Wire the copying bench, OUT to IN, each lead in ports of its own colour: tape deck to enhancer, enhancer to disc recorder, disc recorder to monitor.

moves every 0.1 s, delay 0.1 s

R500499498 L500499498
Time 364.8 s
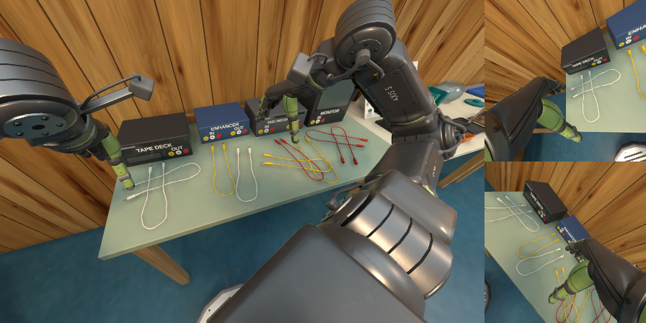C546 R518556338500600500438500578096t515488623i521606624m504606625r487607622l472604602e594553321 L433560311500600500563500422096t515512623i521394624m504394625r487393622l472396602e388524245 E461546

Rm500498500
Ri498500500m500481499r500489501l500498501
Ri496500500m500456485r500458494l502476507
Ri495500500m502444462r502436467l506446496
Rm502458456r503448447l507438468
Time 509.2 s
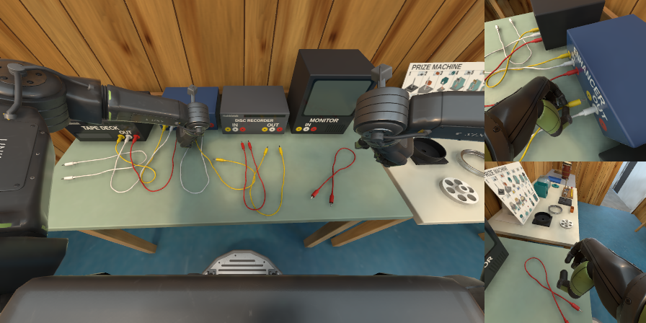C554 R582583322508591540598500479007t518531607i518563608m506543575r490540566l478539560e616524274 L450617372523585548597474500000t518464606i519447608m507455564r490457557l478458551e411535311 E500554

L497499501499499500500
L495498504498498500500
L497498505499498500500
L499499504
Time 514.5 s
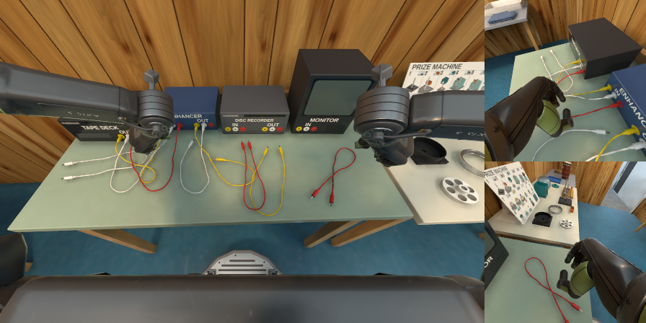C554 R582582322508591540598500479007t518531607i518563608m506543575r490540566l478539560e616524274 L426592342504589545599489512007t517469606i518437608m506456574r490460566l478461560e388517291 E500554

L473480468497497505500
L474481469497497505500e481494473
L479485474497497504500e487495478
L485490482498498503500
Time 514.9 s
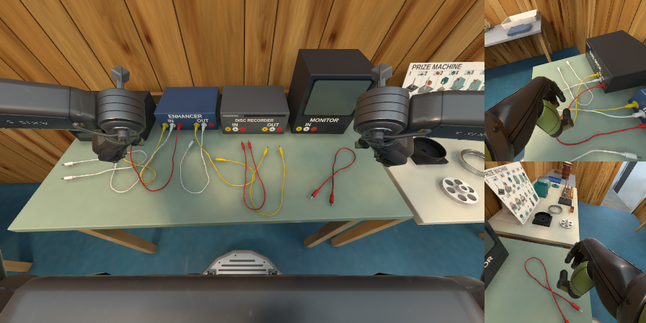C554 R582582322508591540598500479007t518531607i518563608m506543575r490540566l478539560e616525275 L415584329496591541599497516007t517469606i518437608m506456574r490460566l478461560e380515280 E500554

L492495491499499502500
hold
hold
hold
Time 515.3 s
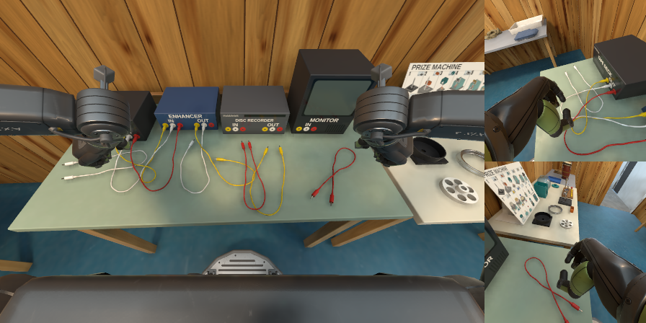C554 R582582323508591540598500479007t518531607i518563608m506543575r490540566l478539560e616524275 L411582325493591540598499518007t517469606i518437608m506456574r490460566l478461560e378515278 E500554

hold
B499506500
B496517500
B494529499
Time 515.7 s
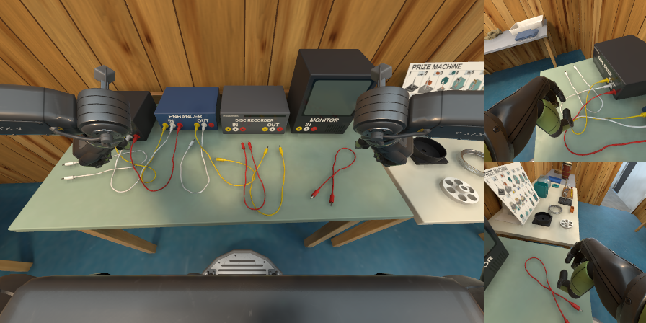C554 R581583322508591540598501479007t518531607i518563608m506543575r490540566l478539560e613524274 L411582325493591540598500518007t517469606i518437608m506456574r490460566l478461560e376515277 E500554

B492540499
B490549500
B488556500
B488559499
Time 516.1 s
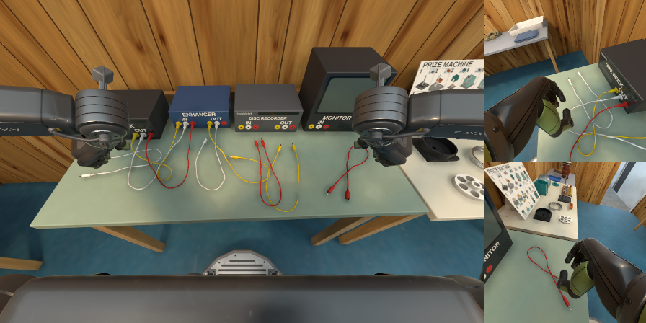C554 R581582322508591540598500479007t518531607i518563608m506543575r490540566l478539560e616524275 L411582325493591540598499518007t517469606i518437608m506456574r490460566l478461560e378516277 E500554

L501498499 B488559499
B488556500
B489552500
B491545499
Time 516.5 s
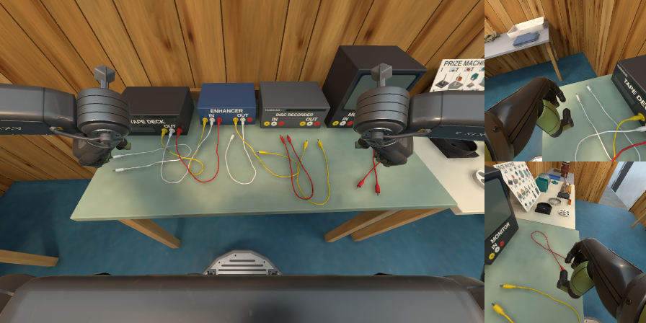C554 R582582323509591540598500479007t518531607i518563608m506543575r490540566l478539560e614524274 L412582325493591540598499518007t517469606i518437608m506456574r490460566l478461560e376515277 E500554

B493536499
B495525500
B497513500
hold
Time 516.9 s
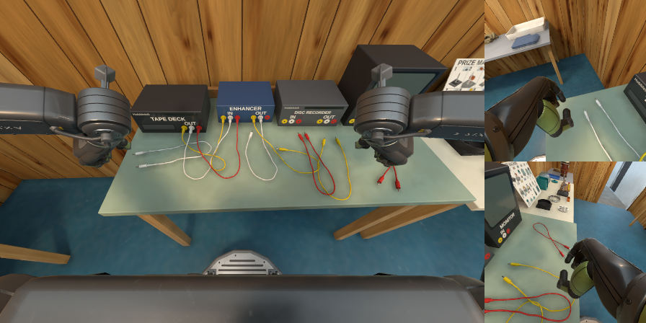C554 R583582323509591540598500479007t518531607i518563608m506543575r490540566l478539560e618525274 L412582325494591540598499518007t517469606i518437608m506456574r490460566l478461560e380515278 E500554

hold
hold
hold
hold
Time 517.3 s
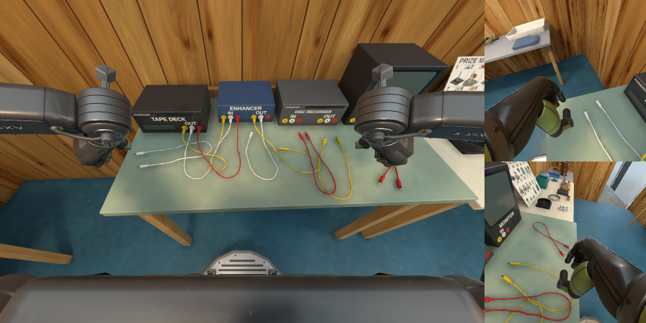C554 R581583323508591540598500479007t518531607i518563608m506543575r490540566l478539560e615524275 L411582325493591540598500518007t517469606i518437608m506456574r490460566l478461560e378515278 E500554

hold
hold
hold
hold
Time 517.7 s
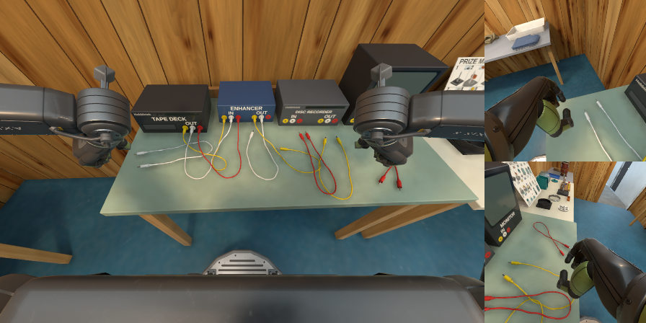C554 R582582323508591540598500479007t518531607i518563608m506543575r490540566l478539560e616524275 L412582325493591540598499518007t517469606i518437608m506456574r490460566l478461560e379515278 E500554

R497501501500496500500
R493503504500491500500
R491506507500487500500
R489508509500484500500
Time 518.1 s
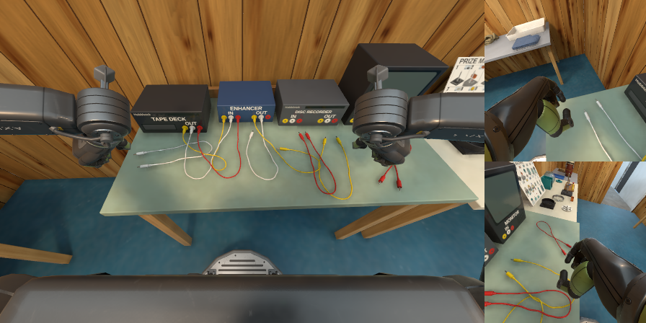C554 R580584324505592540599500488007t518531607i518563608m506543575r490540566l478539560e616525275 L412582325493591540598499518007t517469606i518437608m506456574r490460566l478461560e378515278 E500554

R488508510501483500500
R487509510501482500500
R487509510500482500500
R487508511500482500500
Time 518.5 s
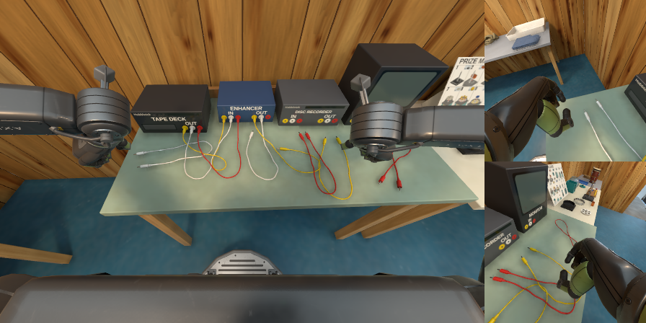C554 R574588329494591540599500515007t518531607i518563608m506543575r490540566l478539560e617527275 L412582325493591540598499518007t517469606i518437608m506456574r490460566l478461560e378515278 E500554

R488508511501482500500
R488508510501482500500
R487508510500482500500e502502497
R487509510500482500500e501502498
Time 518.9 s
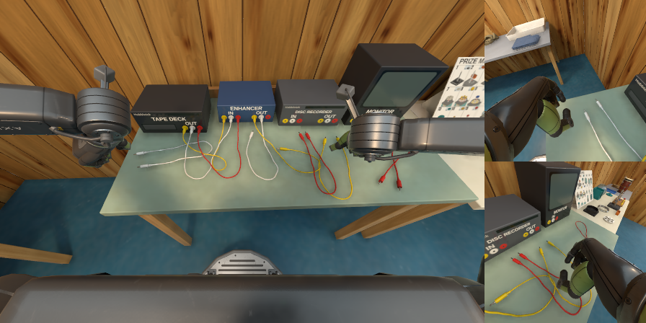C554 R568592334483591537591500541007t518531607i518563608m506543575r490540566l478539560e618529274 L412582325493591540598499518007t517469606i518437608m506456574r490460566l478461560e378515278 E500554

R487508511501483500500
R487508511500483500500
R488509510500482500500e505513496
R488508511501482501500e504514496
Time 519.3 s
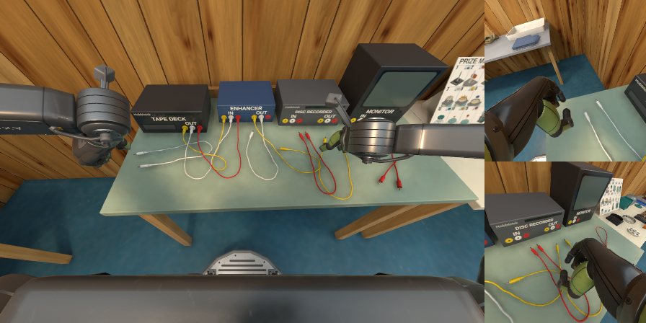C554 R561597339474592531577500564007t518531607i518563608m506543575r490540566l478539560e619532273 L412582325493591540598499518007t517469606i518437608m506456574r490460566l478461560e378515278 E500554

R488508511501482501500
R487508510500482500500
R487509510500482500500
R487508511500482500500
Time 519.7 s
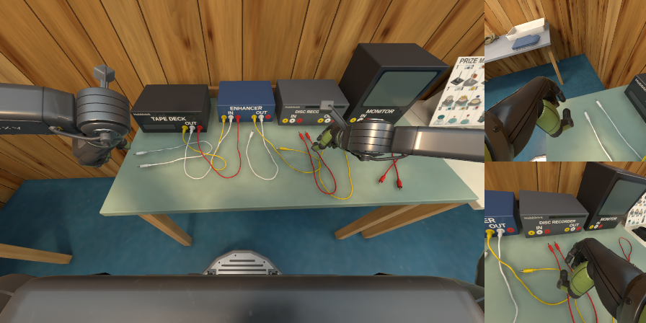C554 R555601344466592522556500583007t518531607i518563608m506543575r490540566l478539560e619535273 L411582325493591540598500518007t517469606i518437608m506456574r490460566l478461560e378515278 E500554

R487508511500482500500e499508504
R487509511501483501500
R487510511501483501500
R487511510500484500500
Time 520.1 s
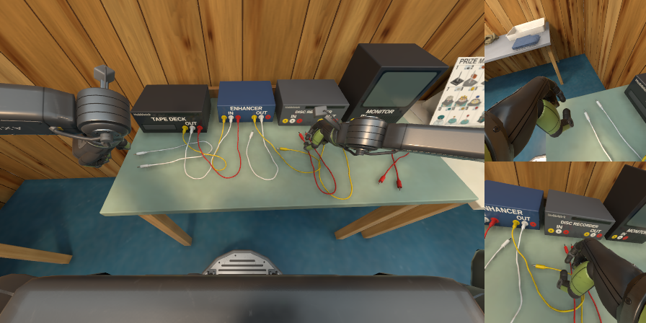C554 R549606349461591513531500595007t518531607i518563608m506543575r490540566l478539560e618538276 L411582325493591540598499518007t517469606i518437608m506456574r490460566l478461560e378515278 E500554

R491516506500489500500
R495519503500494500500
R498512500500497500500
R500503499
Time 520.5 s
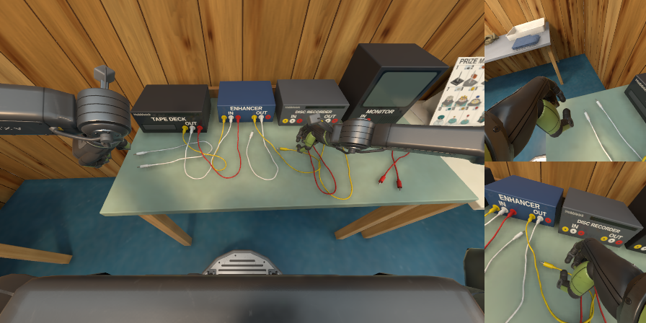C554 R546613352460591506516501599007t518531607i518563608m506543575r490540566l478539560e616540280 L412582325493591540598499518007t517469606i518437608m506456574r490460566l478461560e378515277 E500554

hold
hold
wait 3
R499498500
hold
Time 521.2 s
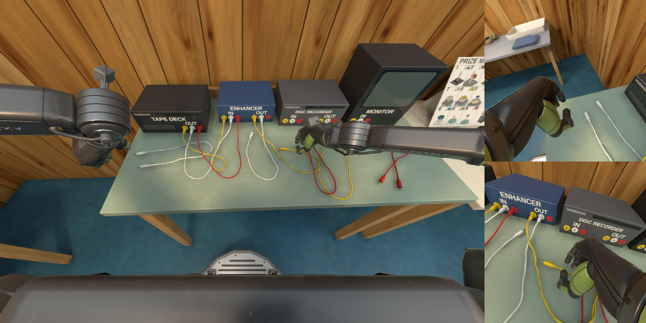C554 R546613352460591506516500599007t518531607i518563608m506543575r490540566l478539560e616540280 L412582325493591540598499518007t517469606i518437608m506456574r490460566l478461560e378515277 E500554

hold
hold
R495507502
R489514505501501500500
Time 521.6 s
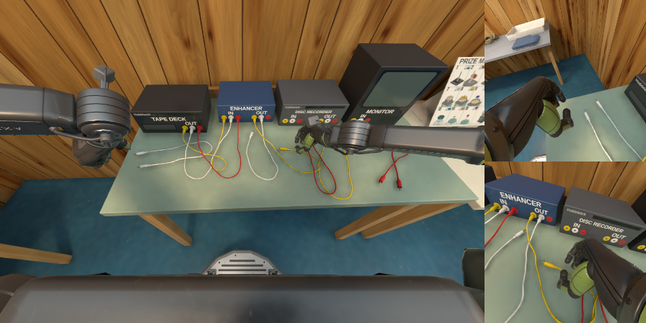C554 R545614353460591506516500599007t518531607i518563608m506543575r490540566l478539560e615540281 L411582325493591540598499518007t517469606i518437608m506456574r490460566l478461560e378515278 E500554

R488518506
R490518506
R494516503
R498511500
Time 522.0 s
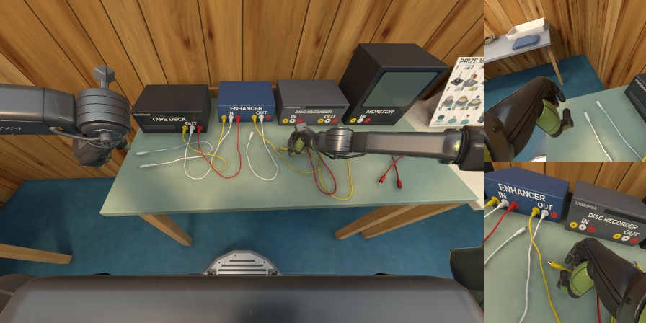C554 R541622355460591507517500599007t518531607i518563608m506543575r490540566l478539560e612546286 L412582325493591540598499518007t517469606i518437608m506456574r490460566l478461560e379515277 E500554

R500505499
hold
hold
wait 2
R501500499t500504500i501495500
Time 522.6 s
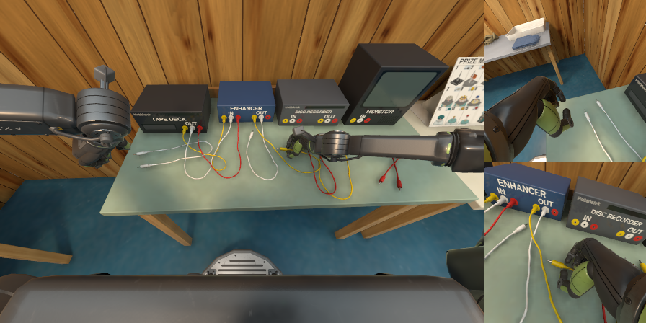C554 R541624355460591507517500599006t518532606i518563608m506543575r490540566l478539560e612547287 L412582325493591540598499518007t517469606i518437608m506456574r490460566l478461560e378515278 E500554

R502500499
Ri500495500
Rt499502500i500495500
Ri500495500
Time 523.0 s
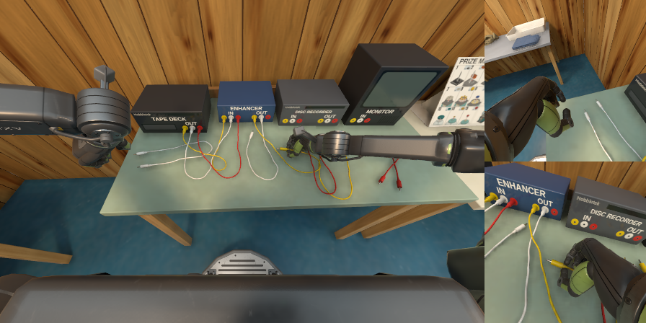C554 R541624355460591507517500599000t518536606i518557608m506543575r490540566l478539560e612547287 L412582325493591540598499518007t517469606i518437608m506456574r490460566l478461560e378515278 E500554

Rt499497500i500495500
Rt499498500i500499500
Rt500501499i500498499m500500499r500500499l500500499
Rt501504498i501497497m500500497r500500497l501500497
